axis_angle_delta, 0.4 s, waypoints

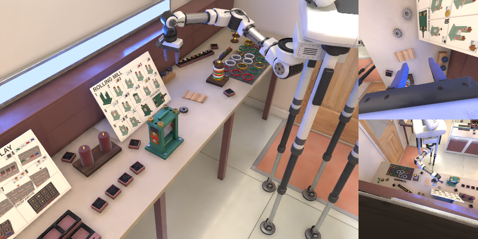R 803 -37 265, -2 -9 -100, 98 -22 0, 50. Base. Camera 440 1343 1110, 17 -73 -66, -97 -23 0

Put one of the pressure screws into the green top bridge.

position: 3.7 -6.7 -6.1; rotation: -0.02 0.00 1.00 29.6
base: 0.0 0.0 0.0
